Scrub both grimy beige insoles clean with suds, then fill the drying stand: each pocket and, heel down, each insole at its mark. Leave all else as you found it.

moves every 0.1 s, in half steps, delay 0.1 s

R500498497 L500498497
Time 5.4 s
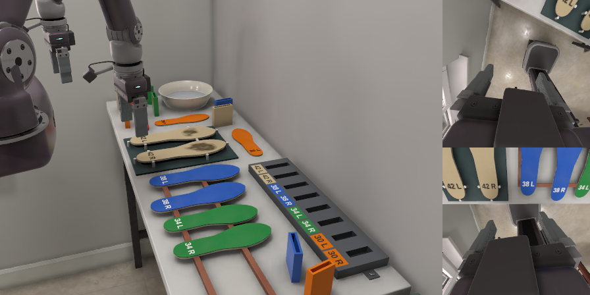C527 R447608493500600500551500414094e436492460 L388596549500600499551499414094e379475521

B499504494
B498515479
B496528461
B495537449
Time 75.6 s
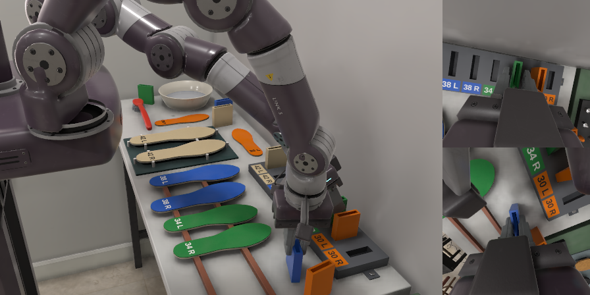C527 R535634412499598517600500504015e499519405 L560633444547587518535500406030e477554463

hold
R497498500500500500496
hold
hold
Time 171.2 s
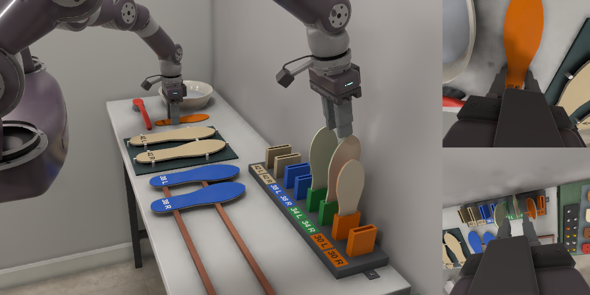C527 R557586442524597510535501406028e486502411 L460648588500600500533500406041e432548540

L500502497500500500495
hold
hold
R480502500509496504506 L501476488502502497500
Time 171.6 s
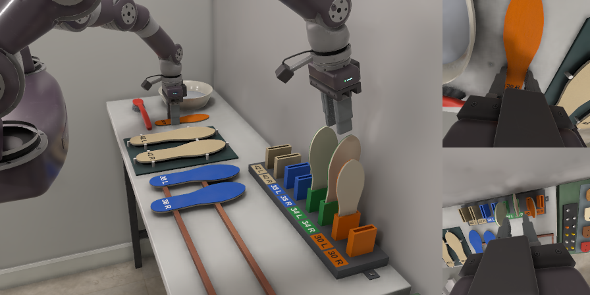C527 R557584442524597509535501406028e486501411 L460648588500600500533500406041e432549540

R459508501518494509500 L508454476502506494500
R438510503526490512500 L520442445501518488500
R425512503529488515500 L530450412502528481500
R419514504532488517500 L536452397501532478500
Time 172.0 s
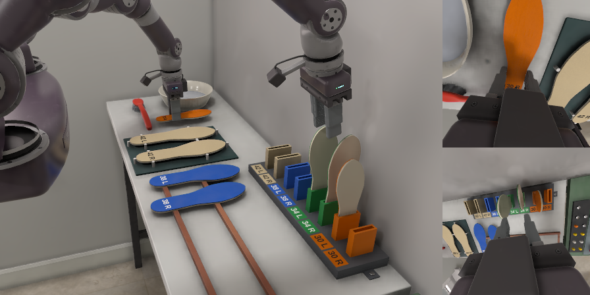C527 R550586443518596521538513408034e484497407 L463641583504600501527500404041e433535539

R418516505534486518500 L538454395501532478500
R418514505534486518500 L539456396501534478500
R418512505534486518500 L536458397500534477500
R418512505534486518500 L538456395497534478500
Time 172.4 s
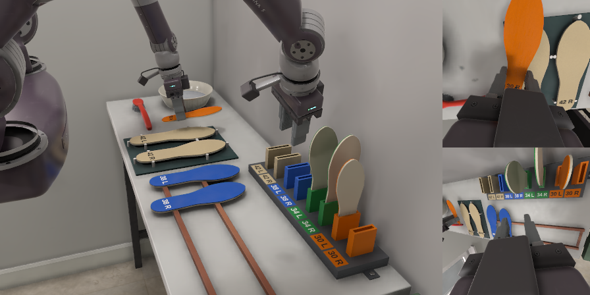C527 R533589444503590544543538418034e481494402 L471632562520598501504500400041e436516531

R421512505532486517500 L538456395495534476500
R434508504527490513500 L539456394494534475500
R450506502521492511500 L538458391494534475500
R473502502512494507500 L540468389493534477500
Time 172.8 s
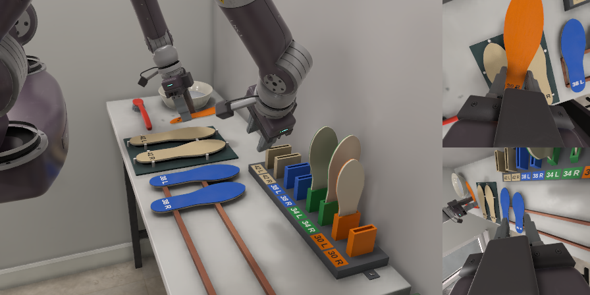C527 R517592446489578562544560433034e480495398 L478623540535594493480500402041e436507521

L540482389491534478500
L539496386489534479500
R498498499 L538502385487534477500
L538504385487534477500
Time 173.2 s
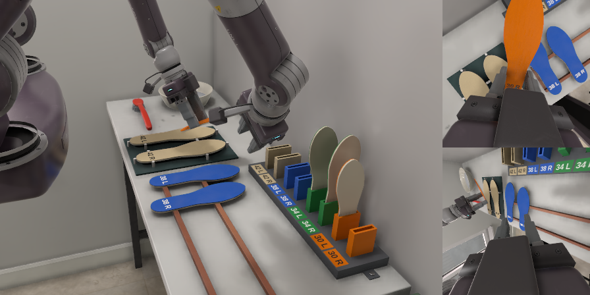C527 R514593446485574566544564437034e481497397 L487620517545587479458500409041e437507510

L538504385486534479500
L536506384485534481500
L534506383483534482500
L533504384483534482500
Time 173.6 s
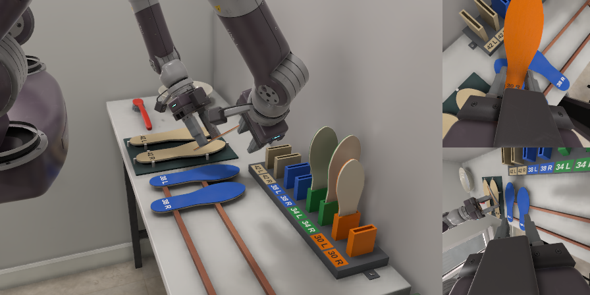C527 R514592446485574566544564437034e481497397 L494621494549578460437499422041e442513503

L532504389483532482500
L526502407484526485500
L518502431489520489500
L509500462493512492500
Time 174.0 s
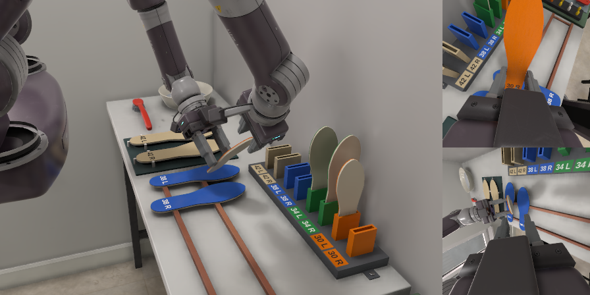C527 R514593446485574566544564437034e481497397 L501623472546567441422499438041e448520495

hold
hold
hold
hold
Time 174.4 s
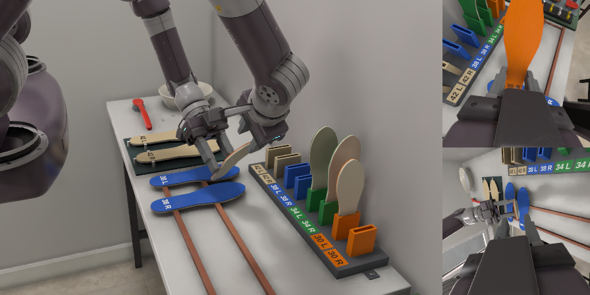C527 R514592446485574566544564437034e481497397 L502623467545564437418500442041e449523494

hold
R496500499 L500498500
hold
R497498500
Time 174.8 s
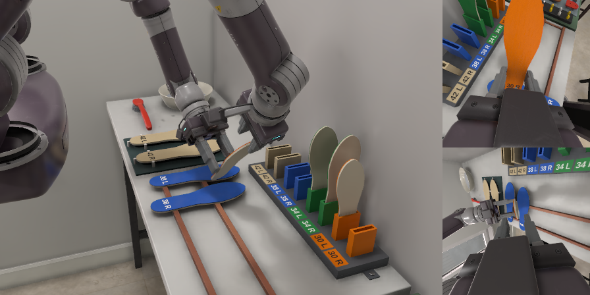C527 R514593446485574566544564437034e481497397 L503623467545564437418500442041e450523494

hold
hold
R496510509
R494522521501500498500
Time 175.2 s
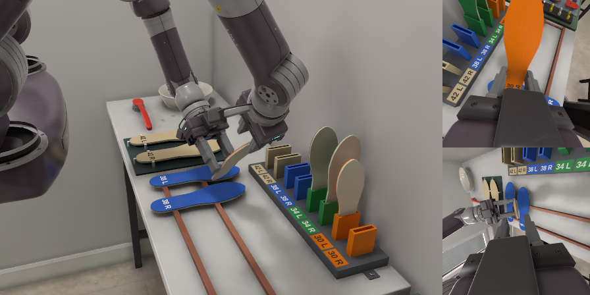C527 R514593446485574566544564437034e481497397 L503623467545564437418500442041e450523494

R491530528
R491530528
R491530528501502498500
R492530527
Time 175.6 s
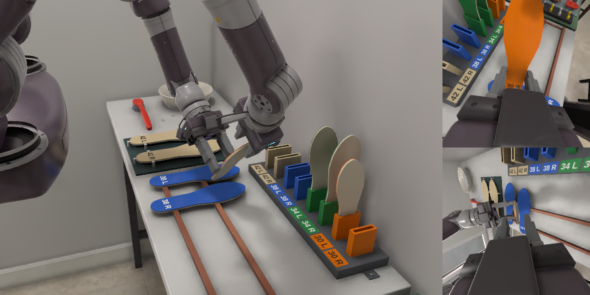C527 R513598451485574566544564438034e482501400 L503623467545564437418500442041e450523494

R493528525
R493524522501500498500
R495512514
R496504505
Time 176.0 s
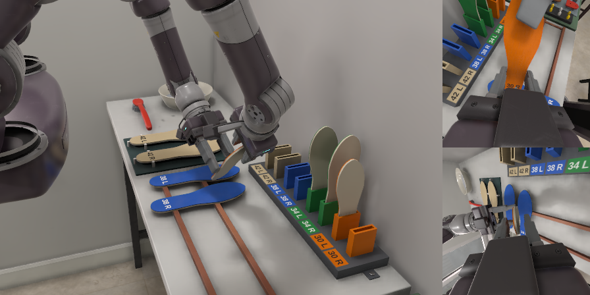C527 R512605457486573567545565438034e483506404 L503623467545564437418500442041e450523494

hold
R498498499500500500466
hold
hold
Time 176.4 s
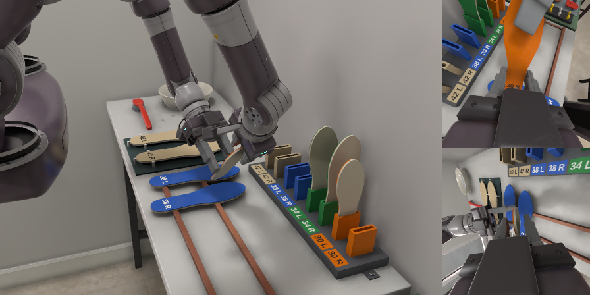C527 R512605458486573567545565438032e483506405 L503623467545564437418500442041e450523494

hold
hold
hold
L498498499500500500514
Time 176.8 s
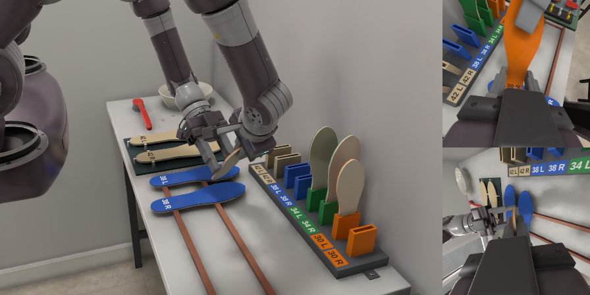C527 R512605458486573567545565438009e483506405 L503623467545564437418500442041e450523494

hold
hold
hold
hold
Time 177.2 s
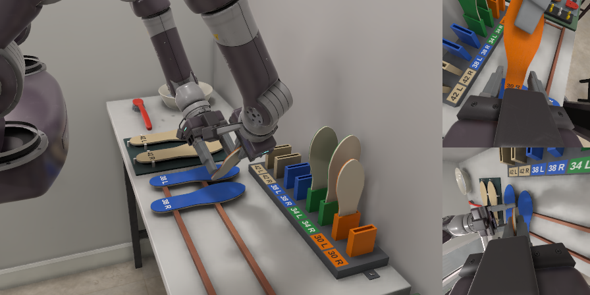C527 R512605458486573567545565438009e483506405 L503623467544564437418500442055e450523494

hold
R513496483497502498500 L484486521502496501500
R532494464489504494500 L472476544504492505520
R550484448480508490500 L463482562508482509500
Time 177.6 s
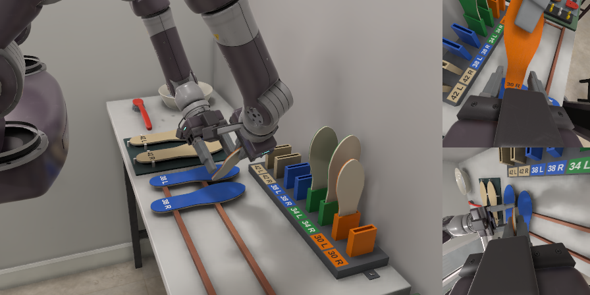C527 R513605456487574566545564437009e484506404 L502622468545564438419500441055e449522494

R561474436473512487500 L458498574512474514500
R568466431469512484500 L458506581514468518500
R572462429469512484500 L458508581514466518500
R574462430468512486500 L457506583514466518500
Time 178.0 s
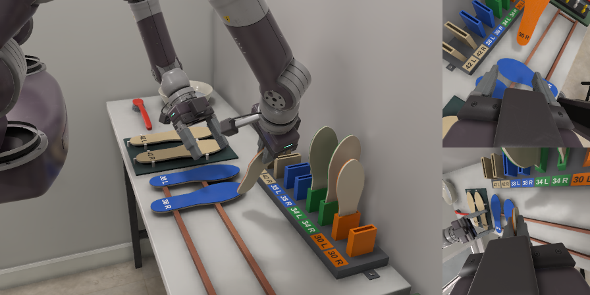C527 R525601444498585553545548425009e483500400 L494621483548572451430498429075e442515499

R572464429468514486500 L455506582515468519500
R572462429468514483500 L455506582515468519500
R572462429468512483500 L452506582515466519500
R574462430469512484500e503504492 L452506582513466520500
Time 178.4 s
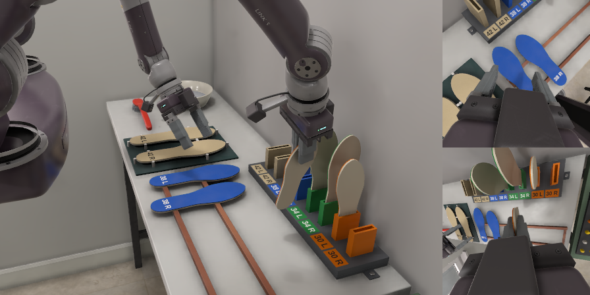C527 R541593429512594533541526412009e483495397 L485622500547583470449498414075e436510503

R577466436471512485500e509516494 L452506582511466521500
R588476461477510487500e529534505 L452506579507466523500e493490512
R593490491484506491500 L452504579505466524500
R577504508 L452506582505466524500
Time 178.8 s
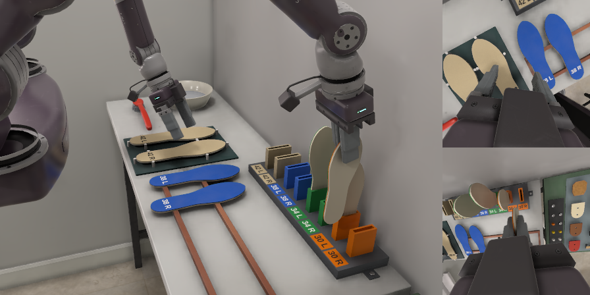C527 R557587417522597513535504406009e486497397 L475623517540591486472498404075e432507507

R555506514 L451506581505466524500
R527502511 L449506579503466522500
R506498505 L447504575503466522500
R497496500500500500500 L448506574503468525500
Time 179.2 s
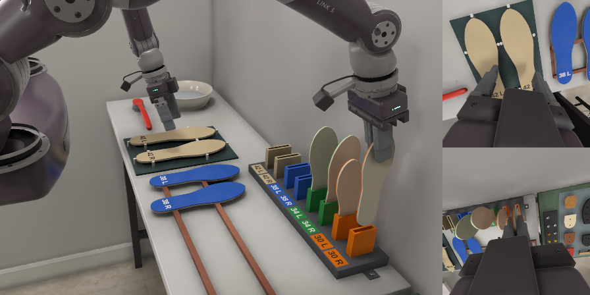C527 R570588419524597509534500406009e493508399 L465625534527596496496497400075e432504517

L453514568503468525500
L465536549500466523500
L478554526499466522500
L486556509498472519500
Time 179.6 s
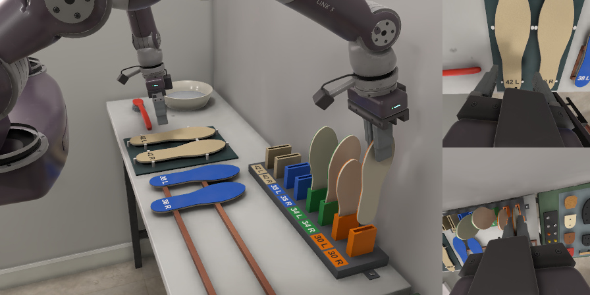C527 R570587420524597509534500406009e493508399 L457627546512599501516499401075e435505528

L490546503499480514500
L494526498501488508500
L497508498
hold
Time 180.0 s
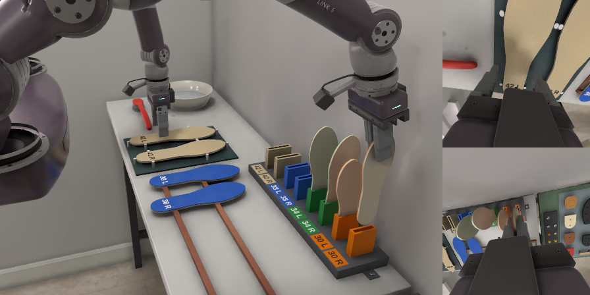C527 R570588420524597509534500406009e493508399 L454638549500600500534500406075e439515530

hold
R497504498
R495512496501498498500
R495516496
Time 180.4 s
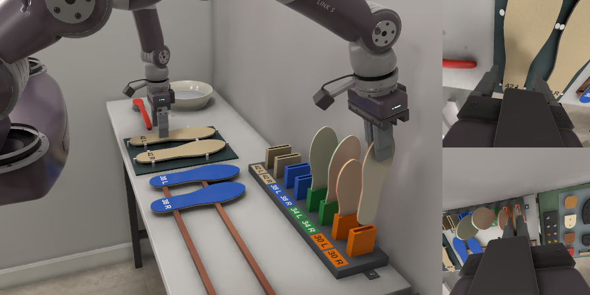C527 R570588420524597509534500406009e493508399 L454638549499600500535500406075e439515530

R497514498
R497514498
R497514498
R497508498
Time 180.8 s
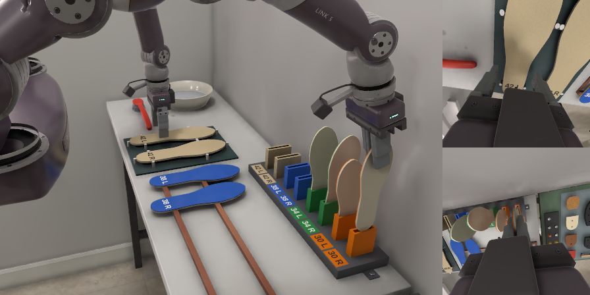C527 R570592419525596510535500406009e494509399 L454638549499600500535500406075e439515530

hold
R498498499
hold
R498502499
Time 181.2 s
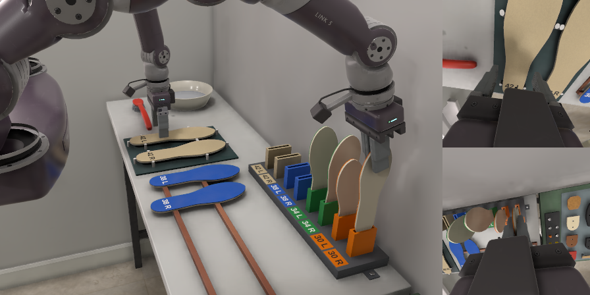C527 R570593419525596510535500406009e494510399 L454638549499600500535500406075e439515530

R498516499
R497534498
R497544498
R498546499
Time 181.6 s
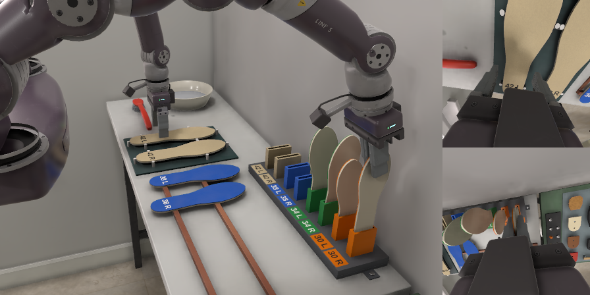C527 R570597419525596510535500406009e495512399 L454638549499600500535500406075e439515530

R498538499
R497528498
R497516498
R497508498
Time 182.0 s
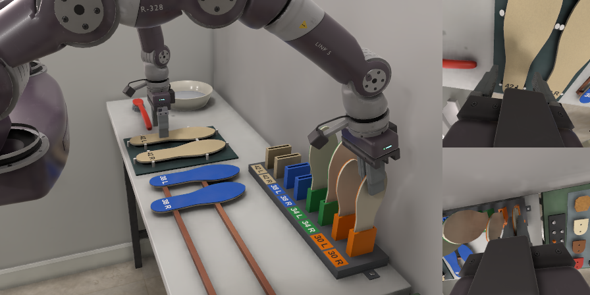C527 R570605419525596510535500406009e496517400 L455638549499600500535500406075e439515530

R498502499
hold
hold
hold
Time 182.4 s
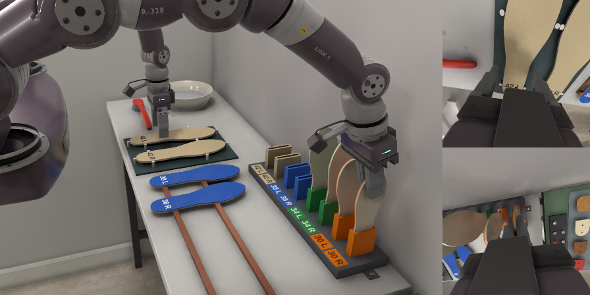C527 R570607419525596510535501406009e496518400 L454638549499600500535500406075e439515530

hold
hold
hold
hold
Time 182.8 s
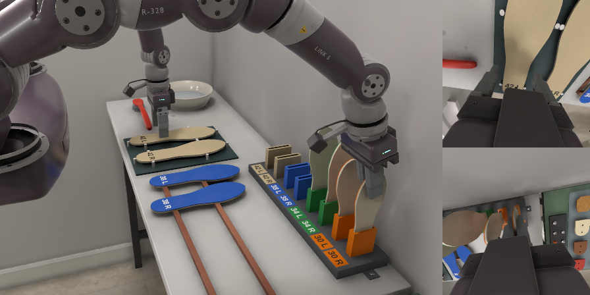C527 R570606419525596510535500406009e496518400 L454638549499600500535500406075e439515530

R498496496500500500519
hold
R498498499
hold
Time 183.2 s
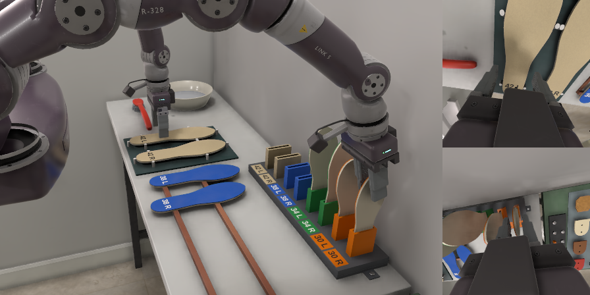C527 R570606419525596510535500406027e496518399 L454638549499600500535500406075e439515530

hold
hold
hold
R494478495 L500510497
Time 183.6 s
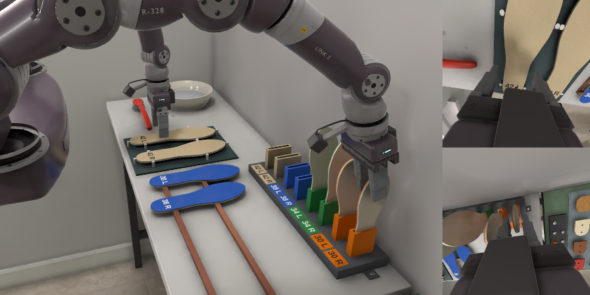C527 R570606419525596510535500406028e496518400 L454638549499600500535500406075e439515530

R488456493 L501524498
R483442492 L500528497500502497500
R482442494 L498524496500502497478
R485444493 L498514499
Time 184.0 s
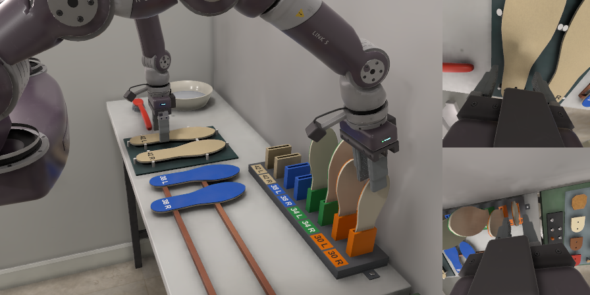C527 R568599418525596510535500406028e494511399 L455642548500600500534500406075e440518531

R488454493
R492472497
hold
R498498499 L498500499500500500496
